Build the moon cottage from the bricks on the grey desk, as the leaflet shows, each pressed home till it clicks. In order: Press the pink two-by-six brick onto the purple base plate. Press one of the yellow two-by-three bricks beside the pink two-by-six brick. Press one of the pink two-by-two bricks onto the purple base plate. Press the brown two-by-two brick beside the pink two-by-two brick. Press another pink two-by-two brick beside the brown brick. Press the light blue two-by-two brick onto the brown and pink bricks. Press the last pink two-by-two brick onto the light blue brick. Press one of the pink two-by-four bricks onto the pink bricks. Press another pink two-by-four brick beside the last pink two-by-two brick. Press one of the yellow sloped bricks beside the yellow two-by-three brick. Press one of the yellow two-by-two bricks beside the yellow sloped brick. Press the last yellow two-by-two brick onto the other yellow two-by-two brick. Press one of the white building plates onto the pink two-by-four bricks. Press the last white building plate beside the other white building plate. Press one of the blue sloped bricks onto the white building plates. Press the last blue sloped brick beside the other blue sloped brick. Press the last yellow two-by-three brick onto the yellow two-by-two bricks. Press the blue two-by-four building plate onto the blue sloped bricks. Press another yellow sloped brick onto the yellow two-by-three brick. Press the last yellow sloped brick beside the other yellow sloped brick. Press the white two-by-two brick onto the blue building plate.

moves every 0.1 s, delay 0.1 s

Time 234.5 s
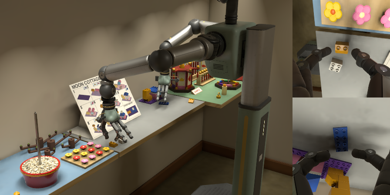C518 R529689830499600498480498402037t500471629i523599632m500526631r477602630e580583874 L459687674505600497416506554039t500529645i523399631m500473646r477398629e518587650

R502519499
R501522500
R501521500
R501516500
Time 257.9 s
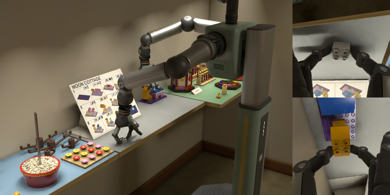C518 R500676838506600497581494442024t500479643i523584643m500521646r477580645e565576853 L472694686492598516427505432039t500529645i523402634m500473647r477397629e534592639

Li500496496
R502506500
R502503500 Li500496497
hold
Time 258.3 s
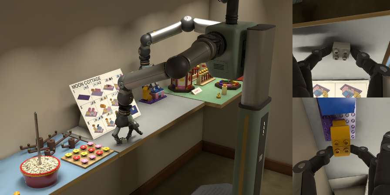C518 R500676838506600497581493442024t500479643i523584643m500521646r477580645e565576852 L472695686492598516427505432039t500529645i523401632m500473647r477397629e534592639

hold
hold
hold
R502501501t500524490i500504498m500462481 Lt500499500m500502500
R502500501t500508498i500501499m500486496 L500499502t500495500m500506500
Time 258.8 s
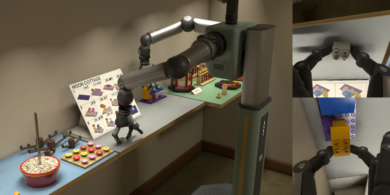C518 R500676838506600497581493442024t500479643i523584643m500521646r477580645e565576852 L472694686492598516427505432039t500529645i523397629m500473647r477397629e534592639

R502500500t500499500i500499500m500500501 Lt500492500
R502499500i500499501 Lt500493500m500506500
R502498500m500500499 Lm500506500
R502496500t500500499m500500499 L502497500t500495498i500501501m500511496r500501501
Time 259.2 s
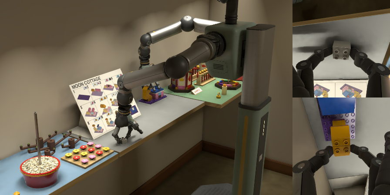C518 R500676838506600497581493442029t500477644i523584643m500523647r477580645e565576853 L471695686492598516427505432029t500524645i523397629m500477647r477397629e534592639

R502491500t500497500i500502499m500503499r500504498 L502493500t500482493i500506505m500530486r500505504
R504486500t500496500i500503498m500504500 L502487501t500471486m500544473r500506505
R511480501t500496500e507483507 L505482510t500467483i500506505m500546470r500506505e501503500
R521477502i500507495m500502500r500510494 L509479522500499500500t500467483i500506505r500506505
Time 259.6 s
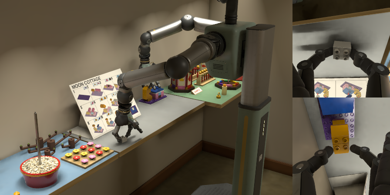C518 R501673838506600497581493442033t500475644i523587642m500525646r477582644e566574853 L472692686492598516427505432025t500523645i523401632m500480646r477401632e535592638

R538480504500500501500t500498501i500510493r500512492 L514480538500498500500i500506505r500506505
R552486505500500501500i500514489r500515490 L520484550i500507505m500546471r500507505
R560491507500500501500t500499501r500511491 L522486557500499500500i500507504r500507504
R561494507r500508493 L521488558500498500500i500506504r500505504
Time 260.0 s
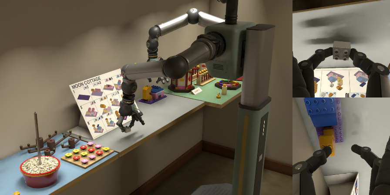C518 R515665840505600498581495442038t500472644i523593637m500527646r477593636e577565867 L477684701491598516428505431025t500522644i523407637m500480646r477407637e532591640

R563494507500500500500i500507494 L520489559i500507504r500506504
R561494509r500502498e544492529 L520489557500498499500i500507504r500507504
R563494511500500500500r500505496 L520489559i500505503r500503502e458485541
R563494513501500500500i500506494 L519488560500498500500i500504502e457481549
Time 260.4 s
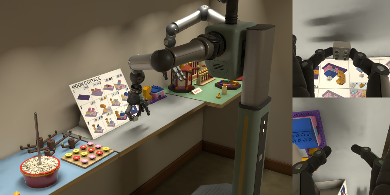C518 R541662844503600498581496442038t500471645i523597634m500527646r477597634e597562883 L485679727491598515430505429025t500522644i523415642m500480646r477415642e517587651

R562494516501500501500i500504496e553491519 L519488561i500503501r500501500e459481555
R560494517e557490515 L517488560501498500500i500502501r500500499e463484559
R557493517i500504496r500502498e558497513 L517489560501498500500i500502501e468485563
R553494518500499500500i500504496e559506511 L516489561i500503501r500502501e474486567
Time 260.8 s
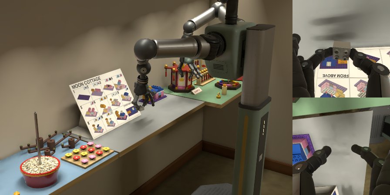C518 R567659851501600499581499441038t500471645i523599633m500527646r477601630e621558893 L493675754491598515432505427025t500522644i523420644m500480646r477417643e499579674

R543498517e551510508 L515489560500499500500i500502501r500505502e481488568
R532501513500500500500r500502498e539511504 L514489559500498500500e487490567
R521503508e525509502 L514489561e492491568
R512504504501500500500i500504496r500503497 L513489560501498500500e499492564
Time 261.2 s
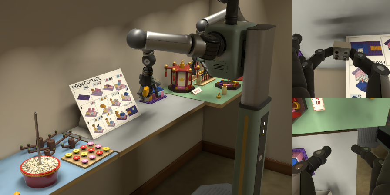C518 R587658858500600499581499442038t500471645i523598633m500527646r477601631e645562896 L499670781490598515434505425025t500522644i523422645m500480646r477421644e490573704

R505503501 L512489560e504494562
L512490559501499500500e509496561
L511490559500499500500
Ri500504496 L511489560501498501500
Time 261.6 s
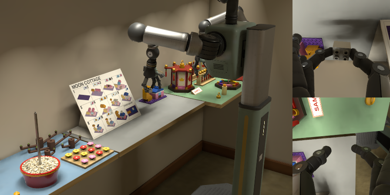C518 R590659860500600500581500442038t500471645i523598633m500527646r477601631e648564897 L504666808490598515436505424025t500522644i523422645m500480646r477422645e491570732

L510489560501498501500
L509489559
L509489561501499500500e532497555
Ri500504496 L509491560501498501500
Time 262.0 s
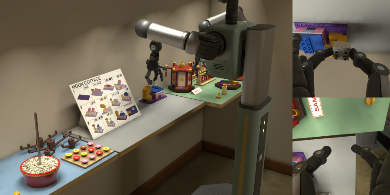C518 R590659860500600500581500442038t500471645i523598633m500527646r477601631e648564897 L509661835490598514437505422025t500522644i523422645m500480646r477422645e500569756

L507499557
Ri500506494 L506511549501499500500
L503522532501498500500
L501527514
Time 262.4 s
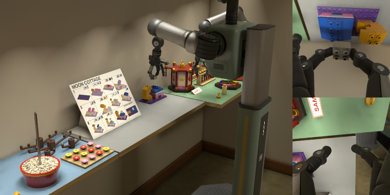C518 R590659860500600500581500442038t500471645i523598633m500527646r477601631e648564897 L512662860490599514439505421025t500522644i523422645m500480646r477422645e517572778

Ri500504496 L499523503501499501500
L499514499501499501500
L500506498
hold
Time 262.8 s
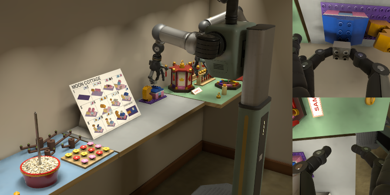C518 R589659860500600500581500442038t500471645i523599633m500527646r477601631e647563897 L512671864489598514441505420025t500522644i523422645m500480646r477422645e521579783

hold
Ri500504496 L500499498
hold
hold
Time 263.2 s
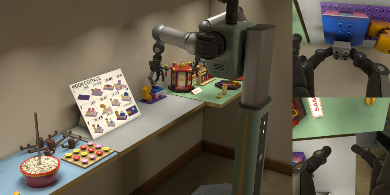C518 R590659860500600500581500442038t500471645i523598633m500527646r477601631e648564897 L512672864489598514441505419025t500522644i523422645m500480646r477422645e521580783

R500499498 L500499497
R499499497i500504496 L500499496
L500499496
hold
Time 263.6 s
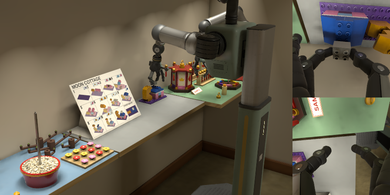C518 R589659859500600500581500442038t500471645i523598633m500527646r477601631e647563897 L512672864489598514441505419025t500522644i523422645m500480646r477422645e520580783

L500499498
Ri500506494
hold
L501502498500499499500
Ri500504496 L501506498
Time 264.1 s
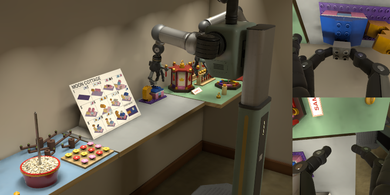C518 R589659859500600500581500442038t500471645i523599632m500527646r477601631e647563897 L512672863489598514441505419025t500522644i523422645m500480646r477422645e520579782

L501507498
L500505498
L500505499
L500506499
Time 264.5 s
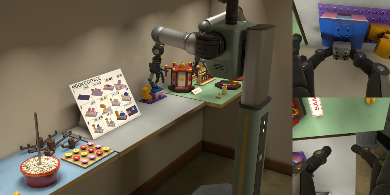C518 R589659859500600500581500442038t500471645i523598633m500527646r477601631e647563897 L512675863490598514442505419025t500522644i523422645m500480646r477422645e520581783

Ri500504496 L500509499
L500511499
L500509499
hold
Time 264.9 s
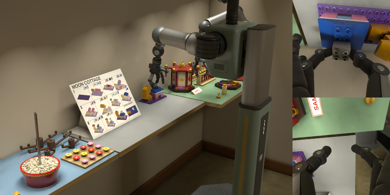C518 R589659859500600500581500442038t500471645i523598633m500527646r477601631e647563897 L512676863489598514442506419024t500521644i523422645m500480646r477422645e521582783

Ri500504496 L501506499
L501502499
hold
L501502499
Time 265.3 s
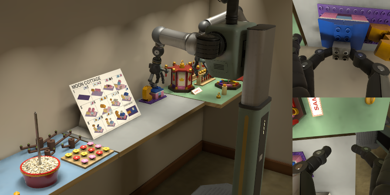C518 R589660859500600500581500442038t500471645i523598633m500527646r477601631e647563897 L512676863490598514442505419024t500521644i523422645m500480646r477422645e521582783

Ri500506494
hold
Ri500504496 Lt500474489m500539479
Ri500504496 L501501499t500490497m500517495
Lt500501500m500500501
Ri500504496 L500500499
Lm500499500
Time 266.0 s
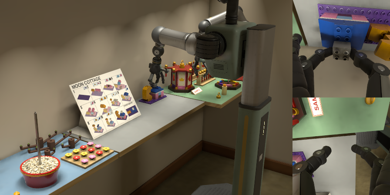C518 R589659859500600500581500442038t500471645i523598633m500527646r477601631e647563897 L512676863490598514442506419028t500524644i523422645m500479647r477422645e520582783

L500498498t500500499
L501496498t500502500m500498499
Ri500504496 L501492499t500507500i500493496m500493499r500493497
L501488498t500512500i500486492m500489499r500485492
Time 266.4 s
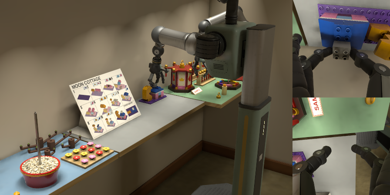C518 R589659859500600500581500442038t500471645i523598633m500527646r477601631e647563897 L512675863490598514442505419031t500525644i523422645m500477646r477422645e520582783

L505482494499499499500t500515501i500482489m500487500r500484490e500488499
L510478488498499498500i500485490m500490501r500485490e498484497
Ri500504496 L519476480497500498500t500507501i500489491r500488491e494481492
L527475474497500498500i500493494m500497500r500492494e492479489
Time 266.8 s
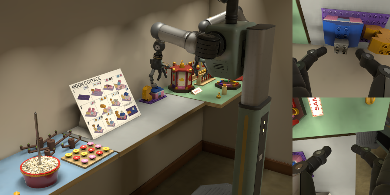C518 R589659859500600500581500442038t500471645i523598633m500527646r477601631e647563897 L515667860491599512442505418057t500538645i523404635m500464647r477404635e519576781

L531474469496500497500i500495496r500495496e493473487
L533474467496500497500e497468488
Ri500504496 L532476468496500497500e501469490
L531479469495499497500e503472491
